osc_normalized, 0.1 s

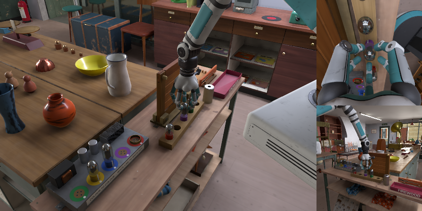R 584 45 117, 0 0 -100, -82 57 0, 47, tips 0 -31 147, 30 -9 147, 19 26 147, -18 25 147, -30 -9 147. Base. Camera -105 638 746, 68 -45 -58, -55 -83 0

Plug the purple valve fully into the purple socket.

[-0.002, 0.002, -0.026, 0.000, 0.000, 0.000, 0.41, 0.000, 0.000, 0.000, 0.000, 0.000, 0.000, 0.000, 0.000, 0.000, 0.000, 0.000, 0.000, 0.000, 0.000, 0.000, 0.000, 0.000, 0.000]
